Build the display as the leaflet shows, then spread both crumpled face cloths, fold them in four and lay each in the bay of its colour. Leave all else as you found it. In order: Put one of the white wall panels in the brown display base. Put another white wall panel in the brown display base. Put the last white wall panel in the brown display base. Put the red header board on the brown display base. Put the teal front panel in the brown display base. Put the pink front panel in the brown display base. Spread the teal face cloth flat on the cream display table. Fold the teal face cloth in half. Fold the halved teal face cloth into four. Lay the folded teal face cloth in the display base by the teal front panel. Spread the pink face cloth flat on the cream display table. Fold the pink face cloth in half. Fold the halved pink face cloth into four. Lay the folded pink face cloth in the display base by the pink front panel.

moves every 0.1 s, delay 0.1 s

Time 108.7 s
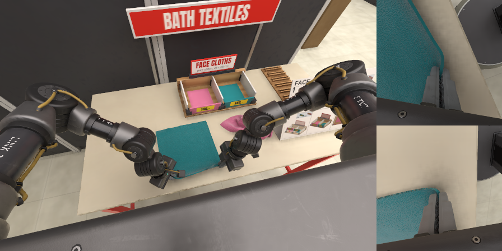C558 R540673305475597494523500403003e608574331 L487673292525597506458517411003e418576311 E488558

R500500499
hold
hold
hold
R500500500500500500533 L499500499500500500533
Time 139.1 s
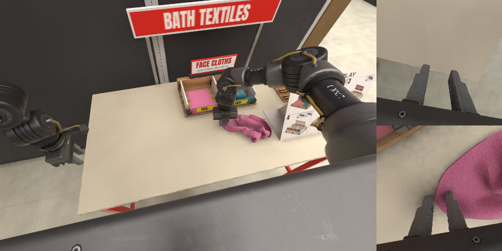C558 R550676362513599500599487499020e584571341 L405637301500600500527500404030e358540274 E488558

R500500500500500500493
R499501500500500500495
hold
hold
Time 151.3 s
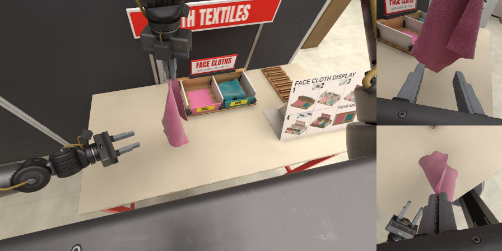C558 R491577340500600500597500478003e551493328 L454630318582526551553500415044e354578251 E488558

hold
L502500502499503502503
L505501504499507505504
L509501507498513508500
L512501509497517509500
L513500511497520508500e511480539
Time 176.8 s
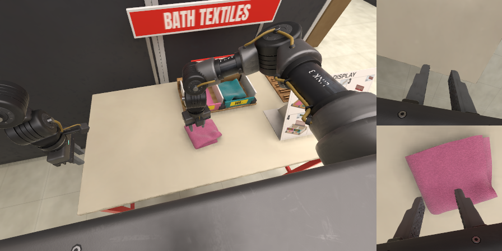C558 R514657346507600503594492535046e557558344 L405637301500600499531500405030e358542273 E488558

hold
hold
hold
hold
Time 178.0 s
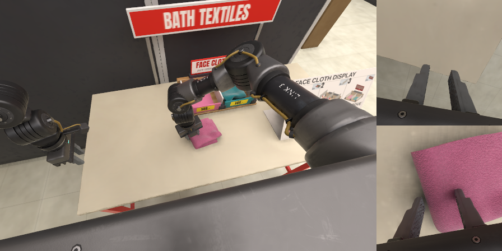C558 R509674343519598508589480540046e543568340 L405637301500600500531500405030e358542273 E488558

R503501501502500497500
R505501502503500494477
R506501503504500492500
R507501503504500491490
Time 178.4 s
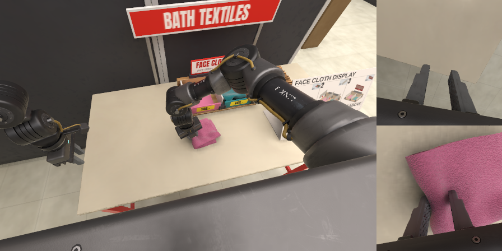C558 R510675344523597511588475540025e540569339 L405637301500600500531500405030e358542273 E488558

R508500503504500491490
R507500502503500491492
R506500502502500494492
R505501501501500497494
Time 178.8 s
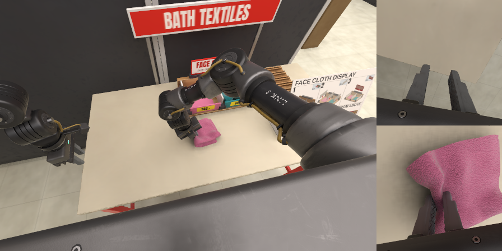C558 R512674345535592516584462539013e533570336 L405637301500600500531500405030e358542274 E488558

R504501501500500499494
R502501500500500500495
R502501500500500500495
R502501500500501500495
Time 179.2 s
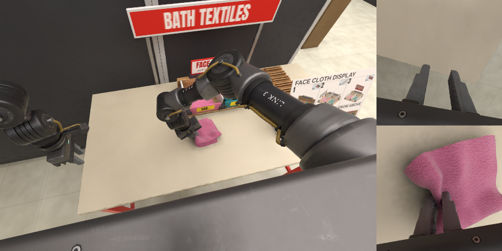C558 R513674345537591517583460539010e532570336 L405637301500600500531500405030e358542274 E488558

hold
hold
R505488502
R510474504500500501500e513475511
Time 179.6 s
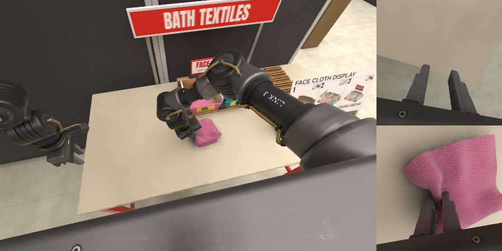C558 R513674345537591516583460538010e532570336 L405637301500600500531500405030e358542273 E488558

R514460507500498502500e517456515
R516452508499495502500e519449514
R516449508497487502500
R514450508497479503500
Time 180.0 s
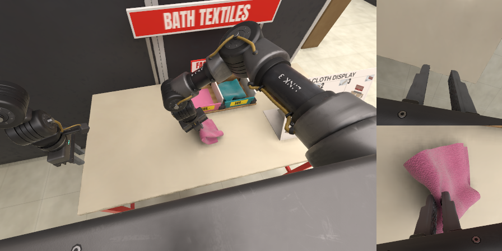C558 R518658348534592518582462543010e538557341 L405638301500600499531500405030e358543273 E488558

R513456507498473503500
R511460506499470503500
R510462506499468502500
R509463506500468501500
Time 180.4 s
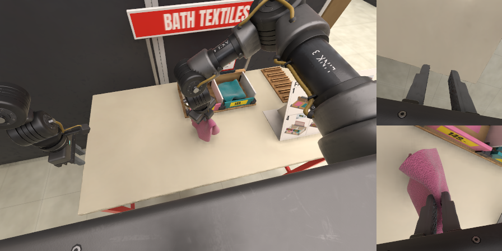C558 R523641351521594527561466572009e552539344 L405638301500600499531500405030e358543273 E488558

R509464508502469500500
R508468512504469500500
R505475522506469500500
R501484533507470500500
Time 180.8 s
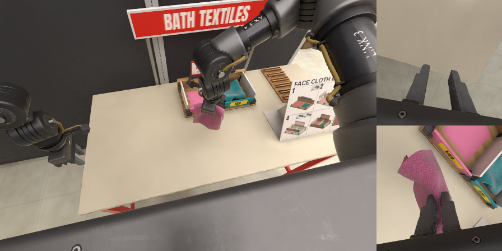C558 R527627355507593536525463590009e566527344 L405638301500600500531500405030e358543274 E488558

R497494547509472501500
R495503556511473501500
R494508560513475501500
R493510559514478500500
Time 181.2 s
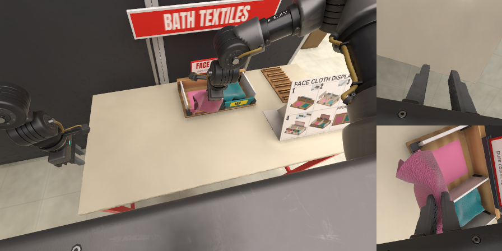C558 R525625374490588547490452587009e581528343 L405638301500600500531500405030e358543274 E488558

R493512552513482500500
R493515544512486501500
R492521534511491502500
R493527525509496502500
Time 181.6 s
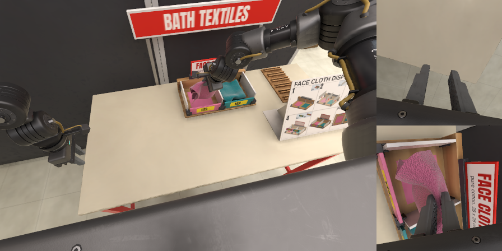C558 R522631394478579557472438574009e588538343 L405638301500600500531500405030e358543274 E488558

R494531515506499502500
R496531507504500502500
R499530497502500501500
R503529489499500500500
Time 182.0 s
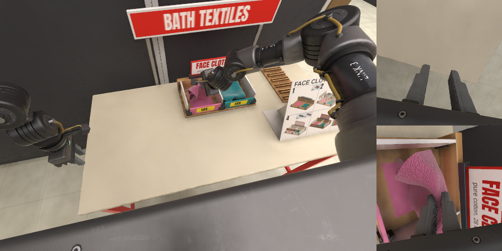C558 R521643400475574563473433569009e587549343 L405638301500600500531500405030e358543273 E488558

R507529482497499499500e507521497
R509529477496499498500e511525495
R510530474494500497500e509524495
R510529475491500496500
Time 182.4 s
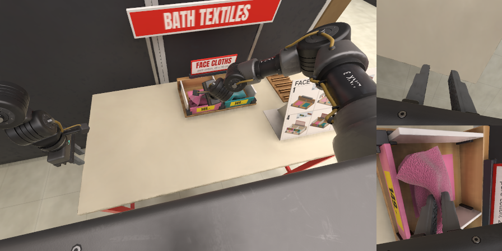C558 R523652394476577560471436571009e589557342 L405637301500600500532500405030e358542273 E488558

R510529475489500496500
R509526476489500496500
R509526475489499495500
R511532469487498494500
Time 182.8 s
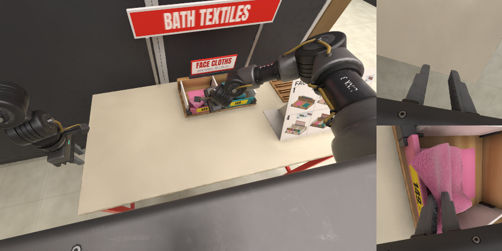C558 R526660387479583552471444577008e590562341 L405637301500600500531500405030e359542273 E488558

R511533469487497494500
R501500500500500500500 B500500500
hold
R500499508 B500500500
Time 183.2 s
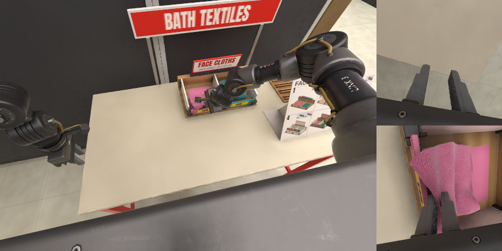C558 R527660385480584550471446579008e590562342 L405637301500600500531500405030e359542274 E488558

hold
hold
hold
R499498498
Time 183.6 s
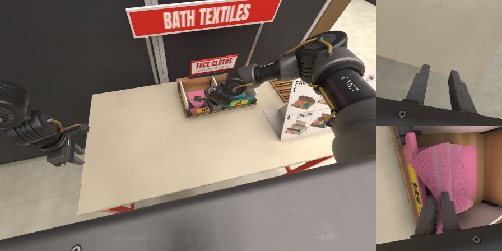C558 R527660386480584551472445579009e590561341 L405637300500600499532500405030e358542273 E488558

L499500498
hold
hold
hold
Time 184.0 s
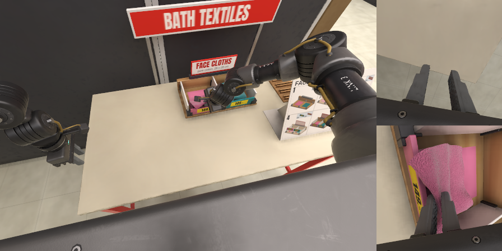C558 R526660386480583551471445578009e589562341 L405637300500600500532500405030e358542273 E488558

R501498501 L501500500
R500487505500502500500
R498475510500504499500
R495465514499505499500
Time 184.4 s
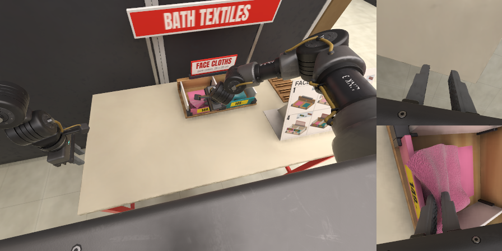C558 R526658387480583552472445579009e590561341 L405637301500600500531500405030e358542273 E488558

R493461517500506499500
R493461522501506499500
R493464527501505499500 L500500500
R492470532502503500500
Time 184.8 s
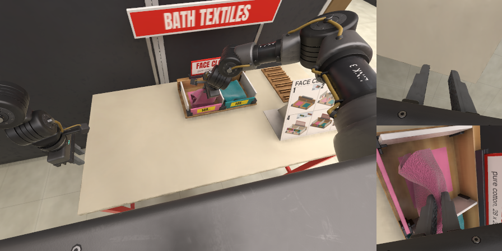C558 R524642395486583554478444580009e586551343 L405637301500600500531500405030e358542273 E488558

R492476535503502501500
R491484536505501501500
R492490537506501502500
R493504532507501502500
